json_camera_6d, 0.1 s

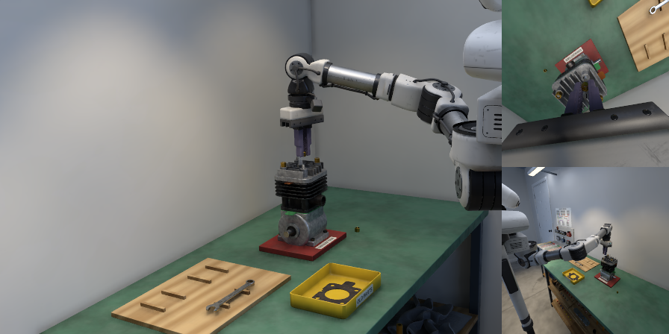R 137 -41 1752, 5 97 24, -81 19 -56, 12. Base. Camera 680, -6 -97 -25
{"arm": {"position": [0.137, -0.041, 1.752], "rotation": [0.584, 0.167, -0.794, -0.810, 0.185, -0.556], "gripper": 0.012}, "base": [0.000, 0.000, 0.000]}

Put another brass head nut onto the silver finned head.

{"arm": {"position": [0.138, -0.035, 1.753], "rotation": [0.582, 0.167, -0.796, -0.811, 0.185, -0.555], "gripper": 0.000}, "base": [0.000, 0.000, 0.000]}
